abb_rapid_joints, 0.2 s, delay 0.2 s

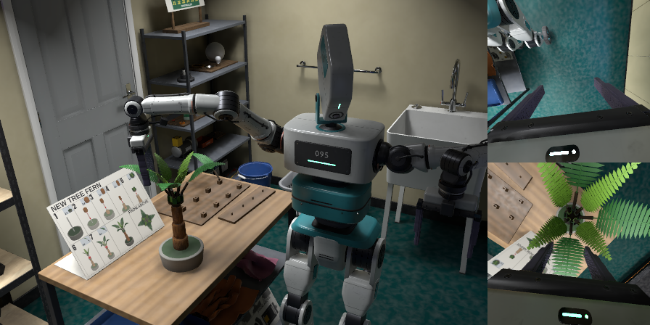R joints 130 4 109 66 -135 -92 -3, 429 -532 359, -3 5 -100, 87 49 0, 78. L joints 26 105 -8 119 111 -99 26, 308 429 288, 0 0 -100, 0 100 0, 128. Torso joints 390. Base. Camera 1530 530 1069, -78 -47 -41, -50 86 -4
T_ROB_R: MoveAbsJ [130.1,4.2,109.2,66.5,-135.4,-92.5,-2.8], vmax, fine, tool0;
T_ROB_R: g_MoveTo 77.6;
T_ROB_L: MoveAbsJ [25.6,105.1,-8.2,118.7,110.8,-98.8,25.9], vmax, fine, tool0;
T_ROB_L: g_MoveTo 128.0;
Set_torso [390.0];
Set_base [0.0,0.0,0.0];

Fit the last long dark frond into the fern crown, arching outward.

T_ROB_R: g_MoveTo 92.6;
